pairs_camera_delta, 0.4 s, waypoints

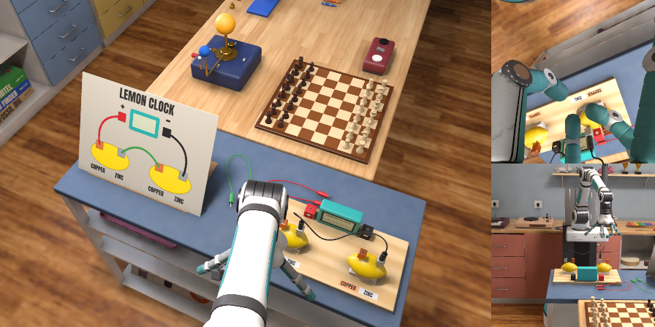R 27 219 856, 0 62 79, 24 -76 60, 28, tips 0 -22 133, 112 -36 130, 13 17 133, -13 18 133, -113 -36 129. Base. Camera 1008, 0 -61 -79

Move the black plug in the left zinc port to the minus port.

position x=+0 y=+0 z=+0 rotation rx=+0.0 ry=+0.1 rz=-0.1 thumb thumb_x=+0 thumb_y=+1 thumb_z=-1 index index_x=+1 index_y=+0 index_z=-2 middle middle_x=+0 middle_y=+0 middle_z=+0 ring ring_x=+0 ring_y=+0 ring_z=+0 little little_x=+0 little_y=+0 little_z=+0 | base forward=+50 left=-11 turn_left=+0.0
